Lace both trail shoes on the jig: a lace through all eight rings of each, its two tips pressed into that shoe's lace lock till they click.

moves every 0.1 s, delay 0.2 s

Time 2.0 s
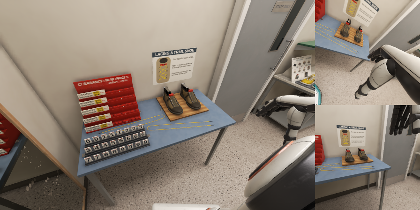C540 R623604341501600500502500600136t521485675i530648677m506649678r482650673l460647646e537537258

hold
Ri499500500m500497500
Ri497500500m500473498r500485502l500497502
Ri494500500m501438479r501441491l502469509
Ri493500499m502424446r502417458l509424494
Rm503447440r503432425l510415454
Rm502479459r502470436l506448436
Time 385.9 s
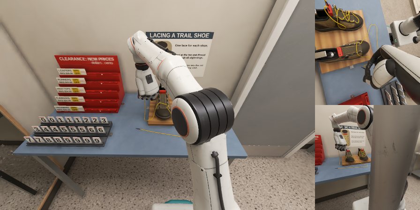C540 R483609410466579551542562433000t524558654i526576656m509564589r486560579l469560572e525549301

R524496503499516507500
R531492497498512504500
R537490494498510502500
R537492493498510500500
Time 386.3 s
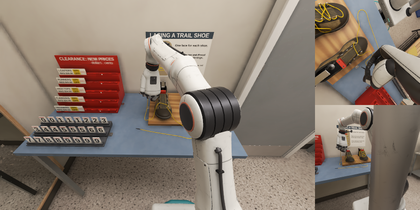C540 R491610414473575560509564424000t524558654i526576656m509564589r486560579l469560572e530548300

R530501495497509499500
R518513498497508499500
R508528500497509499500
R502534500498508499500
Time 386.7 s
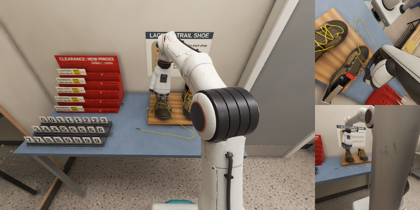C540 R506609412481577561497561421000t524558654i526576656m509564589r486560579l469560572e533547299

R500528501498506499500
R500517503499504499500
R500506510
R501499514
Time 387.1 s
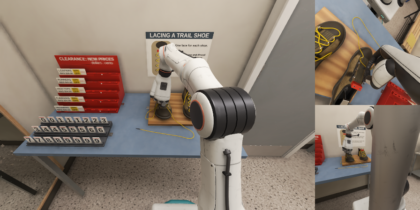C540 R507622413489579560489559420000t524558654i526576656m509564589r486560579l469560572e532548301

R502497509
hold
hold
hold
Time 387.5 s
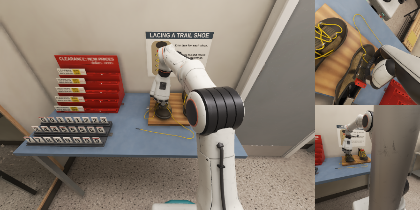C540 R507623418489580559489558420000t524558654i526576656m509564589r486560579l469560572e532551305

R500499499
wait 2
R501500499
R502501499
hold
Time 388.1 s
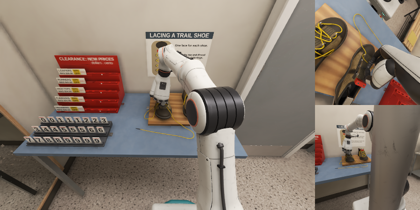C540 R507623418489579560489559420000t524558654i526576656m509564589r486560579l469560572e532550305

R503499499
R505499499
R507500499
hold
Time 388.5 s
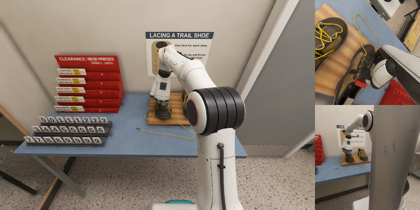C540 R508623418489579560489559420000t524558654i526576656m509564589r486560579l469560572e532550305

hold
hold
hold
R505500499
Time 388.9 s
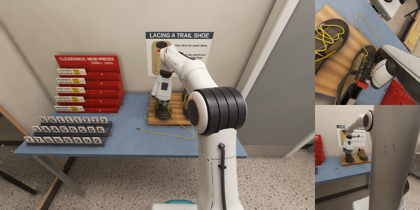C540 R509623418489579560489559420000t524558654i526576656m509564589r486560579l469560572e533550305

R509500500
hold
R502499499
R501499499500501500500
R501499499
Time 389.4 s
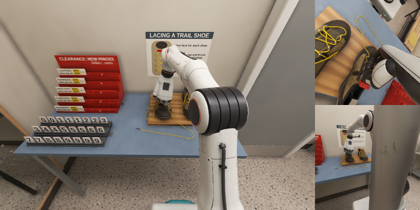C540 R511624418489579560489559420000t524558654i526576656m509564589r486560579l469560572e533550305

hold
R501499499
R505499499
R508499499
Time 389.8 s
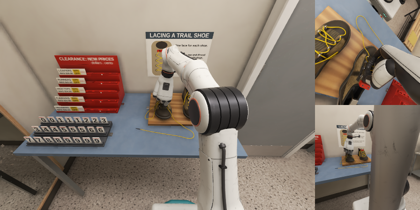C540 R511624418490580560488559420000t524558654i526576656m509564589r486560579l469560572e533550305

R506499499
R503499499
hold
R502499499
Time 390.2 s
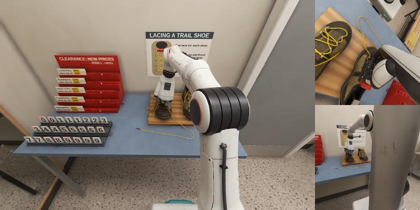C540 R513624418490580560488559420000t524558654i526576656m509564589r486560579l469560572e534550304

Rr499501500
Rt502512492i502488492m500500503r500499502l501499502
Rt501500498i500500498m500499506r500498509l501497507
Rt500491501i499508500m500496511r500498508l501498507
Rt500490501i499510501m499498512r500499505l500498504
Rt501489502i499510502r500500503l500500502
Rt501493501i499503501m499501505r500500503l500500502
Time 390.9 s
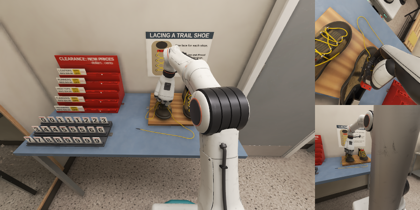C540 R513624418490580560488559420000t523554654i526580656m509561598r486558587l469557579e534550304

Rt501494501m500501502r500500503l501500502
R501499499t501495501r500500503l501500502
R499495497i500499499r500500503l501500502
R496491495r500499502l500500502
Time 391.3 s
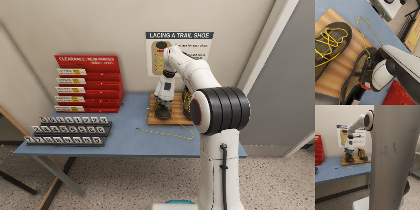C540 R513623418490579560488559420005t524548654i525586657m509562605r486558591l469557581e534550304

R494489493t500502500r500499502l500499502
R494490494t500504500
R496494496l501499501
hold
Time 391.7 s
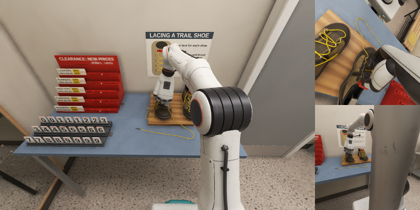C540 R511620416490579560488559420007t525545655i525586657m509562605r486557594l469556584e533549302

hold
hold
hold
R511501502502489505500
R521503505504479510500
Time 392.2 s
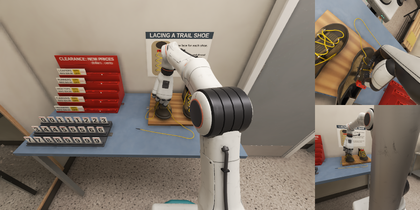C540 R511619415490580560488559420004t525548655i525586657m509562605r486557594l470555585e533549302

R524503506505479511500
R519504505504483509500
R509509504502491505500
R502511503501497502500
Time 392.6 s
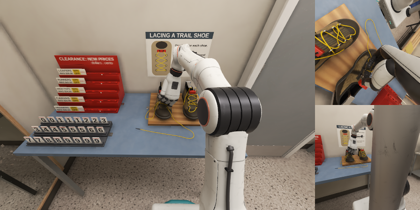C540 R517620418464573558502562422004t525548655i525586657m509562605r486557594l470555585e539549303

R498508501
hold
hold
hold
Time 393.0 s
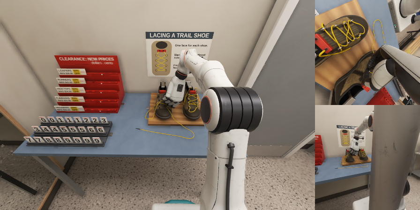C540 R517624419458572556504563423004t525548655i525586657m509562605r486557594l470555585e540549304

hold
R501500498t500502500i501497500
R501501497t499504500i501495500m499500501
Rt500504500i501495500
Rt500504500i500495500m500500501
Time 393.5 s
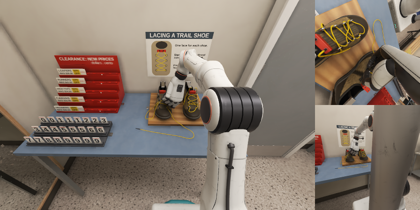C540 R518625418459572556504563423001t525550655i526583657m509562605r486557594l470555585e540549304

R501499499t500504500i500495500
Ri501495500
Rt500504500i501495500
Rt500504500
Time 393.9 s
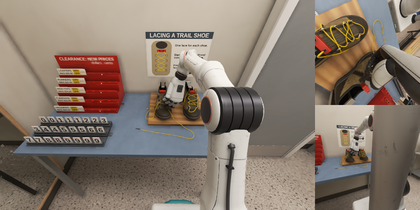C540 R518625418459572556504563423000t524555655i526578657m509562606r486557594l470555585e540549304

Rt500500499i499499500
Rt500503498i500496498m500500498r500500498l500500499
Rt501507496i501492496m500499495r500500496l500500496
Rt501510496i502490495r500500496l501501496
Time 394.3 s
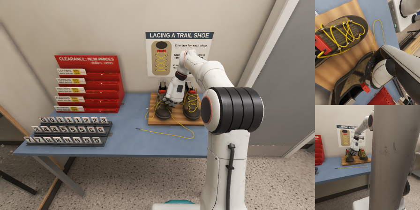C540 R518625418459572556504563423000t524556655i526575657m509562605r486557594l470555584e540549304

R501499499500500499500m500500495r500500496l501501496
R506499500502500494500t501509496m500500495r500500496l501501496
R512499502504500489500t501505497i501495497r500500496
R513498502504500488500t501504498i500496498m500500496r500501496l500501497
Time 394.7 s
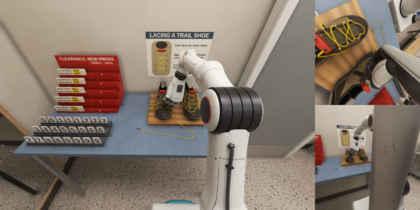C540 R519625419461573557507564423000t524557655i527573657m509561599r486557588l470557579e539549303

R512498502503500489500m500501498r500502498l500501499
R507498501502500493500
Rm500501502r499501501l500499502
hold
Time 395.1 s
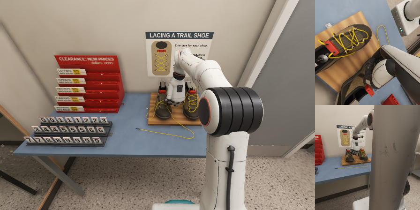C540 R524625420472575560517566426000t524557655i527573657m509562595r486558585l470558577e538548302

hold
hold
R505498488496512502500
R509496476492524505500
R512494468489533507500
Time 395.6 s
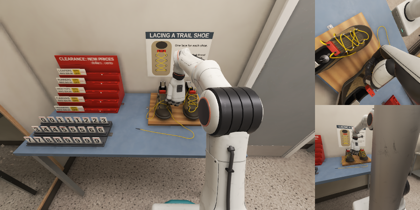C540 R524625420474575560515565426000t524557655i527573657m509562597r486558586l469557578e538548301

R514494465486536508500
R517497464486534508500
R520501466487528507500
R523507466488521506500
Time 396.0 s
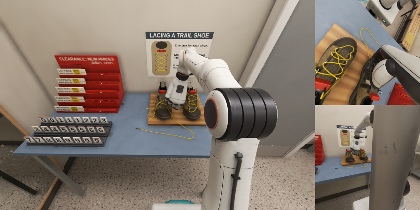C540 R531623406495583555469551420000t524557655i527573657m509562597r486558586l469557578e541545295

R526511466488515505500
R528514466489511504500
R530516465488511504500
R530516465488510504500
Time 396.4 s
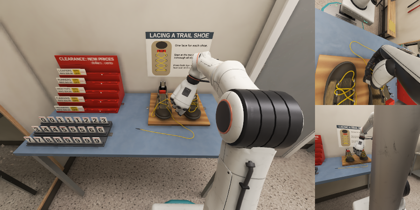C540 R541628390502591540442534426000t524557655i527573657m509562597r486558586l469557578e544543290

R530516466489510504500
R529517466488509503500
R529517467487507502500
R526516472486504501500
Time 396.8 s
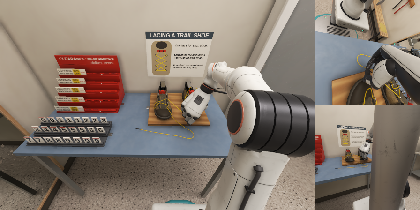C540 R555636374501597525429518432000t524557655i527573657m509562597r486558586l469557578e549542288

R524516475486502501500
R517516482488501500500
R510515489491500499500
R502516497
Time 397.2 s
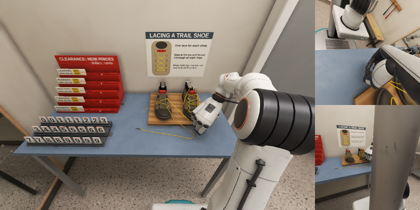C540 R565643362499600507425504434000t524557655i527573657m509562597r486558586l469557578e553545293

R496516504
R496509504
R498502501
hold
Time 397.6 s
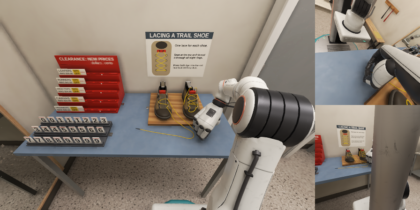C540 R566650361500600500425500434000t524557655i527573657m509562597r486558586l469557578e554547297

hold
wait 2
Rt501502499i500498499
Rt500499500i500499500
Ri500501500
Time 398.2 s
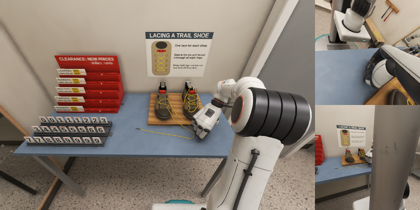C540 R566650361500600500425500434000t524557655i527573657m509562597r486558586l469557578e554547297

Rt500498500i500502500
Rt500498500i500503500
Rt500497500i499504501
Rt500492500i498513501m500500503r500500503l500500502
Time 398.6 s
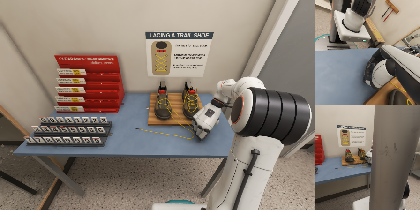C540 R566650361500600500425500434000t524555655i527574656m509563597r486558586l469557578e554547297

Rt500492500i497514501m500499505r500498504
Rt500495500i498513501m500499505r500498504l500500502
Rt501500500m500499504r500500503l501500502
R499498500t500501500m500500503r500500503l501500502
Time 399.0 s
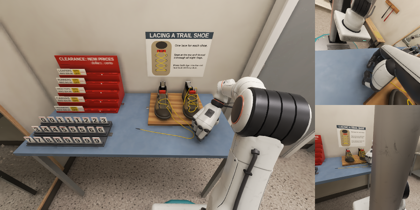C540 R566650361500600500425500434005t524547655i525587656m509562602r486557590l469557580e554547297

R498494502t500501500r500500503l501500502
R494492507500500500500i500499500r500500502l501500502
R488493514i500495500l501499502
R484496517i501495500m499500501
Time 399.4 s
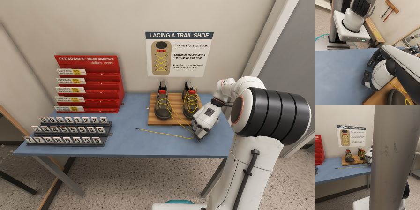C540 R564648363500600500425500434006t524548655i524590657m509562605r486557593l470556583e554547298

R485497515
R490497510
R495498504
Ri500499500
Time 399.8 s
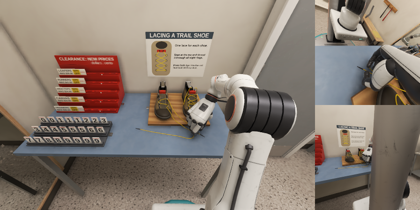C540 R558647369500600500425500434004t524548655i525586657m508561605r486557594l470556584e553549302

hold
R501499499
hold
hold
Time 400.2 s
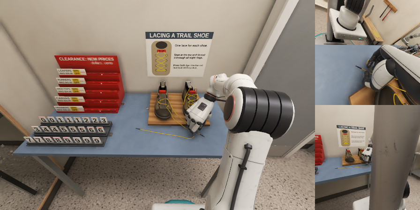C540 R558647370500600500425500434003t524549655i526586657m508561605r486557594l470556584e553549302

hold
hold
hold
R499499499
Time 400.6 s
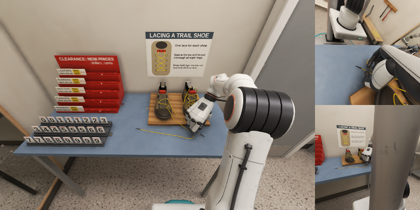C540 R558646370500600500425500434003t524549655i526586657m508561605r486557594l470556584e553549302

hold
hold
hold
hold
